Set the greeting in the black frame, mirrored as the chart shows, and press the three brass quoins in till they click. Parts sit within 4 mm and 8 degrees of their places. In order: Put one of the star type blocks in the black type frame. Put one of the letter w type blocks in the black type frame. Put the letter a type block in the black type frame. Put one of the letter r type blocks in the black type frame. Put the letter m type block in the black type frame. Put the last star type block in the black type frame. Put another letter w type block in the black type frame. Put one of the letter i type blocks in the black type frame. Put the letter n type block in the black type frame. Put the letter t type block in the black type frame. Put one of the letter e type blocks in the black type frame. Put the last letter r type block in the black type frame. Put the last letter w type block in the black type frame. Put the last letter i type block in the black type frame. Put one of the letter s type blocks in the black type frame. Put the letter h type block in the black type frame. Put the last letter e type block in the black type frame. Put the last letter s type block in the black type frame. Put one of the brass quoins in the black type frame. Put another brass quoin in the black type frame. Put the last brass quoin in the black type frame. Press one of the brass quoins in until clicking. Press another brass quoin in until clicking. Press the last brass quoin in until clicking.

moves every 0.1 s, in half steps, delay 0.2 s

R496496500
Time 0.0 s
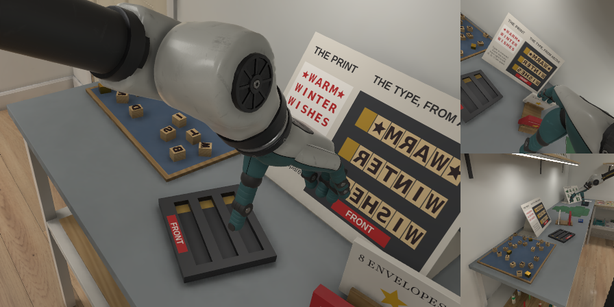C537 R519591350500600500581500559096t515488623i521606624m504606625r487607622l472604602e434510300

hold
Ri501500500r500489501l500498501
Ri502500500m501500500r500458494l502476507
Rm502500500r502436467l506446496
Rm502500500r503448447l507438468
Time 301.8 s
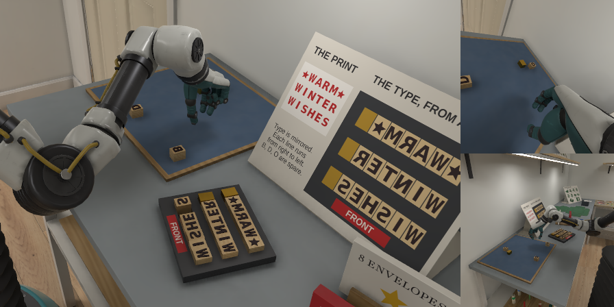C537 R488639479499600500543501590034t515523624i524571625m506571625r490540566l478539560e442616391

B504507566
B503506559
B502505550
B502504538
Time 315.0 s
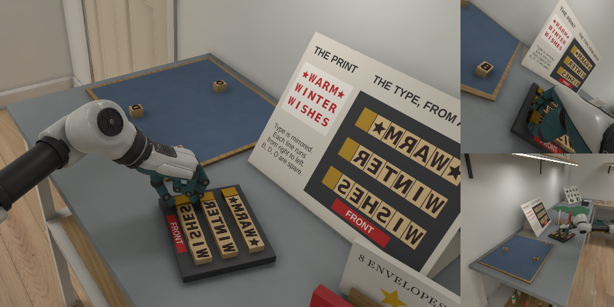C537 R486648412514599498594487533023t515528624i523566625m507565625r490542556l478542551e403611345

R502502504
hold
hold
hold
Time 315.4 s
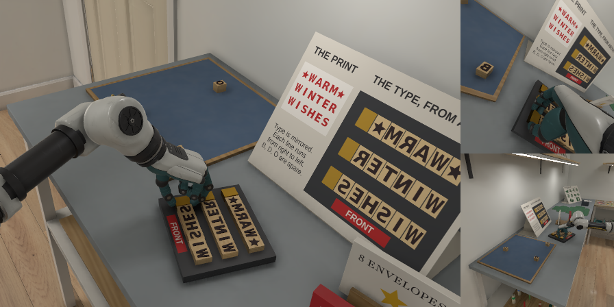C537 R487649412501600499594499533023t516527624i524565625m506564625r490543556l478542551e405610348

R498500500t500512497i500495499m500495499
Rt500505499i500498500m500498500
Rt500499500i500501500m500501500
Rt500497500i500503500m500503500
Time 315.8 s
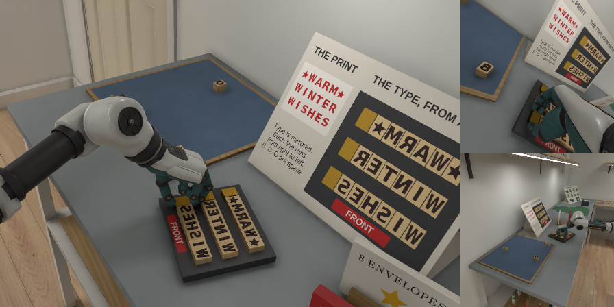C537 R487649412501600499594499533023t516527624i524565625m506564625r490543556l478542551e405610348

Rt500496500i500504500m500504500
Rm500504500
Ri500501500
Rm500504501
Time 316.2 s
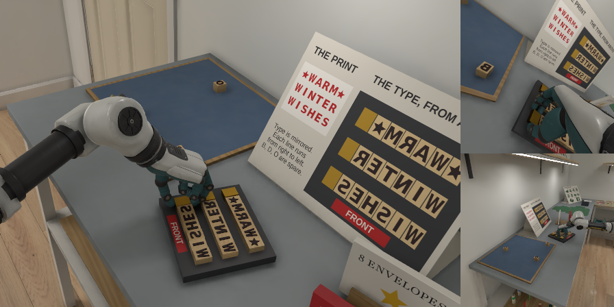C537 R487649412502600499594499533029t516524624i524569625m505566624r490543556l478542551e405610348

Rm500504501
R498486500m500505501
R498472500
R498468502m500503501r500499501l500499501
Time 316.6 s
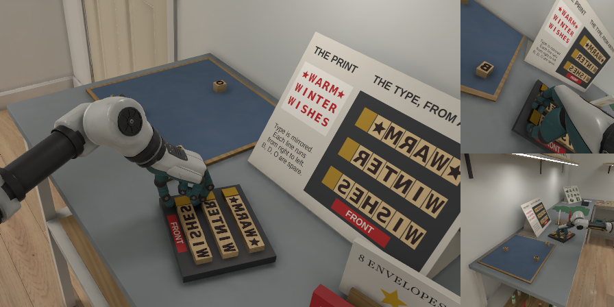C537 R487649412501600499594499533030t516523624i524569625m505567624r490543556l478542551e406609348

R498474502t499500500i499501500m501500501r500498504
Rr500499503l500498505
Rr500499507
Rr500499505
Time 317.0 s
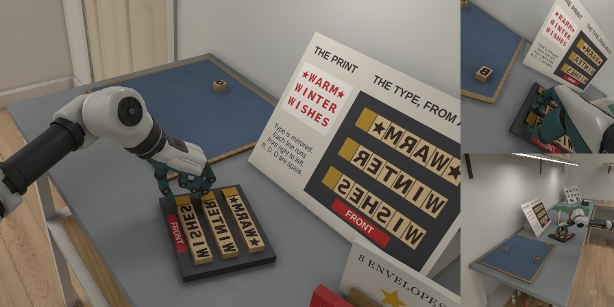C537 R487644413501600499594499533033t516523624i524570625m506571625r490541558l478541552e407607347

R498496498r500499505l501499503
Rl501499503
Rr500500502
R496496500500506500500t500505500i500496500m500494500l500500502
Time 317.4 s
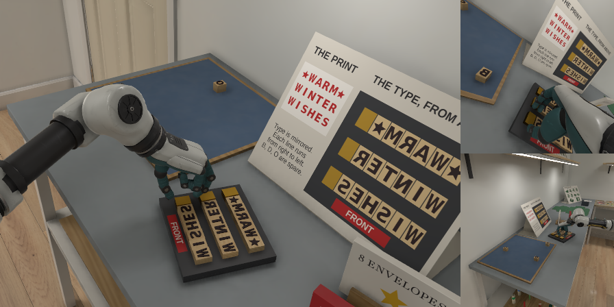C537 R487644412501600499594499533033t515523624i523570625m506570626r490540565l479539557e407607346

R496496500500522500500
R494498501500542500500t500505500i500496500m500494500
R494500499500558500500t500504500i500495500m500494500
R494500499500568500500t500504500m500494500
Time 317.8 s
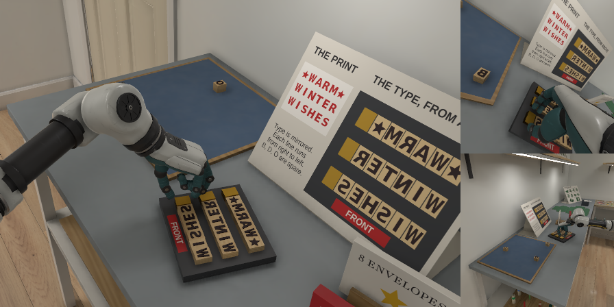C537 R487644412501600499597499523025t515527624i523567625m506565626r490540566l479539559e406611351

R492498499500574500500t500504500i500495500m500494500
R492498497500574500500t500504500i500495500m500494500
R492498497500574500500t500504500i500495500m500494500
R494498497500568500500t500504500i500495500m500494499
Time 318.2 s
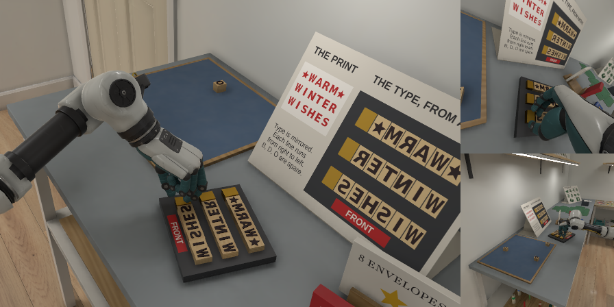C537 R486645412500600500597500474014t515531624i524562625m506559626r490540566l479539559e403619368

R494498499500552500500t500505500i500495500m500495499
R496500498498532500500t499505500i500495500
R496506498t499505500i500495500m500498500
R496512498t500505500i500495500
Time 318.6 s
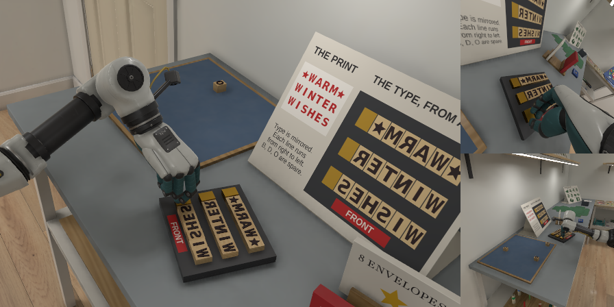C537 R485645412500600500577500437002t516536624i524556626m506552625r490540566l479539559e403619381

R494518501t500503500i500499500
R492524503500500500500t501506498i499497499m500497499r500500499
R492532505t501508497i499497498m500496498r500500497l500501498
R492536505l501501498
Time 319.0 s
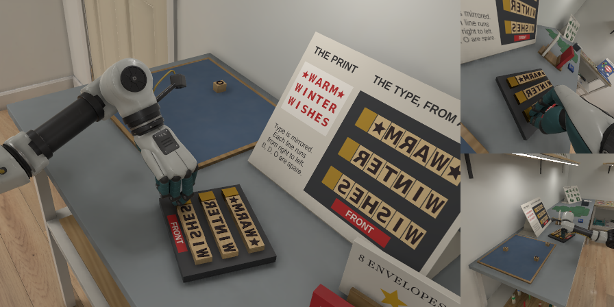C537 R484647411501600500575499434000t514539625i524552626m506551625r490540566l479539559e402620382

Rt501508497i499496498r500500497l501500497
Rt501508497m499496498r500500497l501500498
Rt501509497i499494498m499495498l500500498
Rt501511496i499493498r500500497l500500498
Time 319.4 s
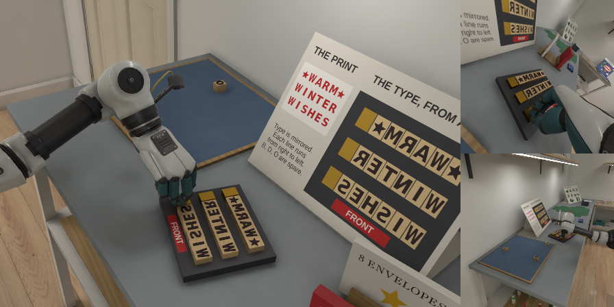C537 R485647411503600500575498434000t515542624i523552625m507550625r490540562l479539556e402620382

hold
R494514503t501513496i498492498m499494497r500501497l500501498
R498490502
R519482506t501512496i498493497r499501498l500501498
R543482514t501509497i499495498m500496498r499501498l500501498
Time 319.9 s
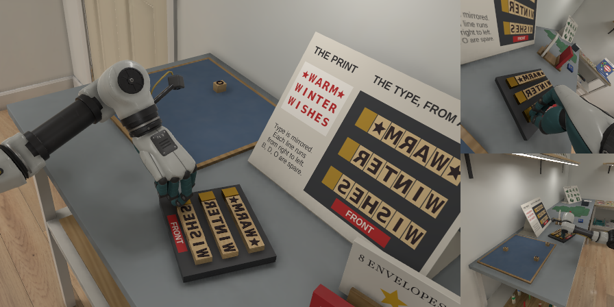C537 R484647411501600500575499434000t515543624i524551626m506549625r491541559l479540554e402620382

R550488518t501509497i499496498r499501499l500501499
R542494516t501511496i498495498m500496497
R525500510t501511496r500501500
R508508503m499495497
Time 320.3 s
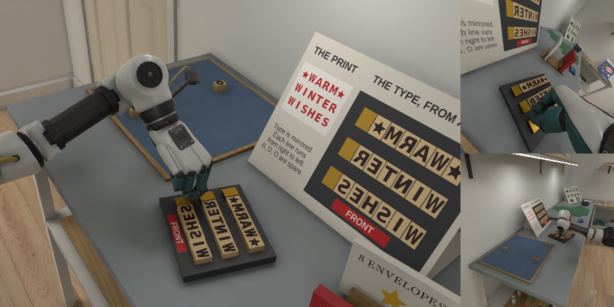C537 R493645414499600499575500434000t515543624i524550625m506550625r490542557l478541552e407613391

R498516500r500501499l500500499
R492522501t500503499i500498499m500498500l500501499
R490526503t501504498m500498499r500500501l501500501
R490532505t501509497i499496498m500496498r500499502l501499502
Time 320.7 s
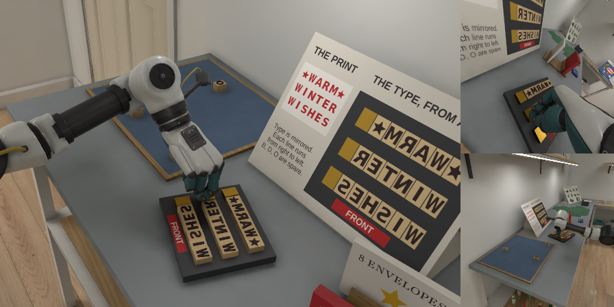C537 R496647415500600500575499434000t515543624i523550625m506550625r490543557l478541552e407613392

R492534505t501513495i498493497m499493496r500500501l501499501
R492534505r500500499l500500499
Rr500501498
hold
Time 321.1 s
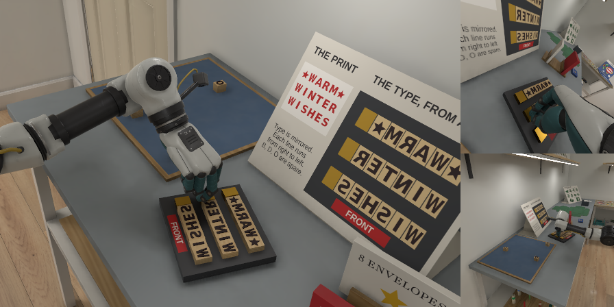C537 R495647415502600500575498434000t515543624i524550625m506550625r490542558l479541553e407613392

hold
R496508502
R502486502
R525482508l500501499
R546482516
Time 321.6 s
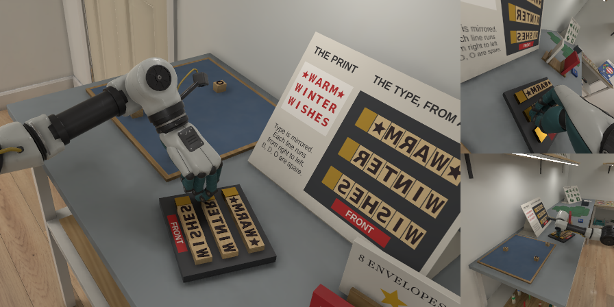C537 R496647415501600500575499434000t515544624i524550625m506549625r490543556l478541552e407613392

R546490518
R537494515
R521500506
R506508501
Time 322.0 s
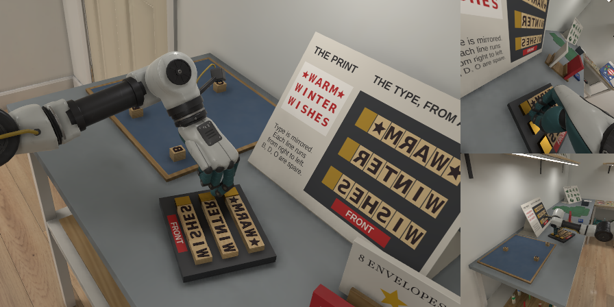C537 R504645418499600499575500434000t515544624i524550625m506549625r490543556l478542551e412602402

R496518500
R492520503t501505499i499497499m500498499r500501498l500500499
R490528505t501509497i498496499m500496498r499500500l501500500
R490534505t502513495i498494498m500494497
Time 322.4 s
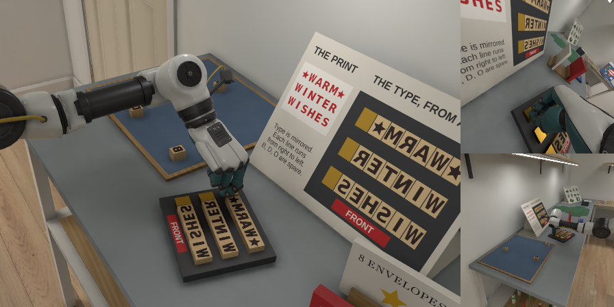C537 R507647419500600500575499434000t515544624i524549625m506549625r490543556l478542551e413601403

R490534505t502513495i498495498r500500501
Rt502511496i499495498m500494497
Rt502510496l500499501
hold
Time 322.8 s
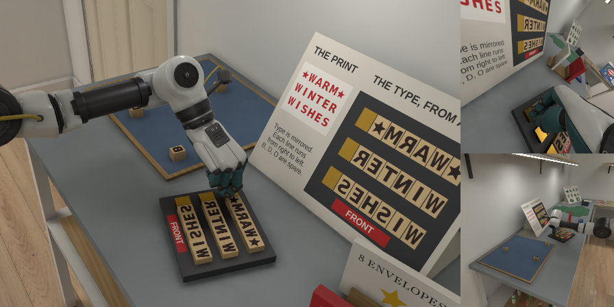C537 R506647419502600500575498434000t515544624i524549625m507550625r490543556l478542551e413601403

hold
R494504503t501507497i499498499m499497498r500499501l500500501
R498474500t501495500i501508501m500508500r500498503l501498502
R500448498t500481501i501519501m500520501r500498507l501498505
R494428501t500476501i500522500m501523500r500499504l501498507
R473428508i500518500m500517501
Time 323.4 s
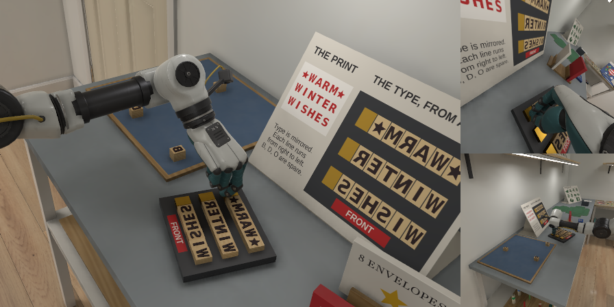C537 R507645419500600499575500434000t515542623i524553626m506553625r490542558l478540553e413600403

R453432518i499509499m500508500r500500502
R437438532
R425438539r500500502
R419436543r500500502
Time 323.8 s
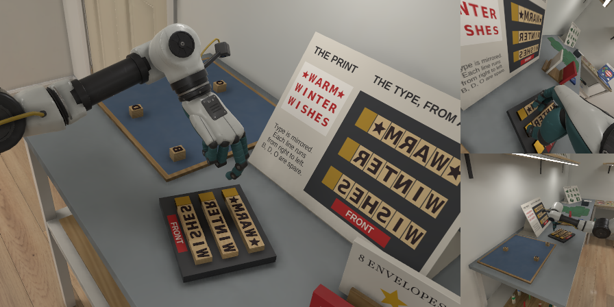C537 R501631422500600500575500434039t515520624i524574625m507574626r490541563l479539559e412603402

R421438541
R437450534
R456464522r500499501
R479480510
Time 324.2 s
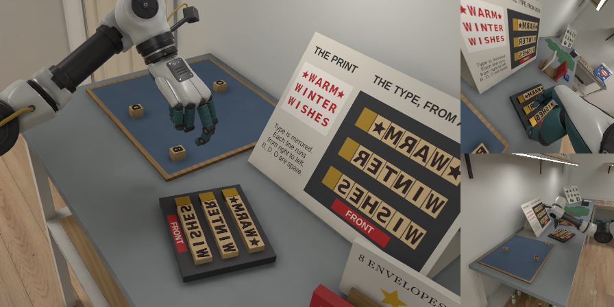C537 R486619430500600500575500434040t515519624i524574625m507574626r490541565l479539559e407607406

R492490503
hold
hold
hold
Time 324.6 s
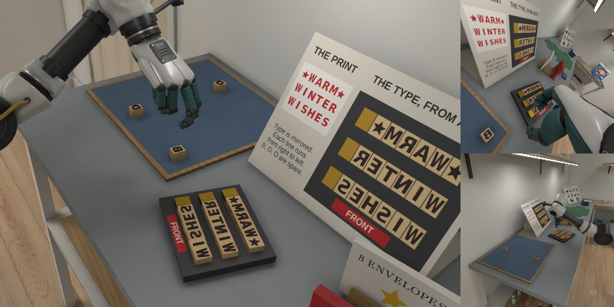C537 R482616432500600500575500434040t515519624i524574625m507574626r490540566l479539559e406607408

hold
hold
hold
hold
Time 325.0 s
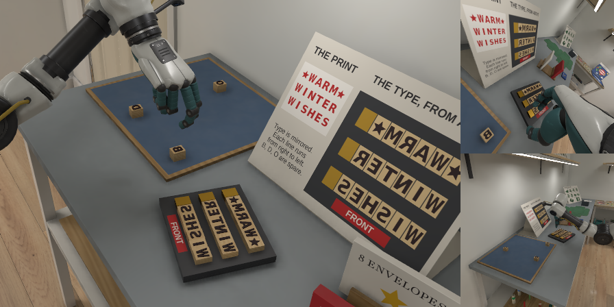C537 R482616432500600500575500434040t515519624i524574625m507574626r490540566l479539559e406607408

hold
hold
hold
hold
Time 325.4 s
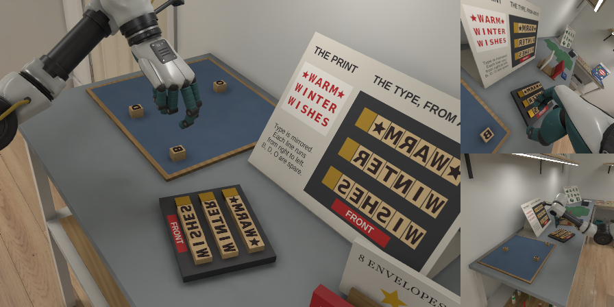C537 R482616432500600500575500434040t515519624i524574625m507574626r490540566l479539559e406607408

done
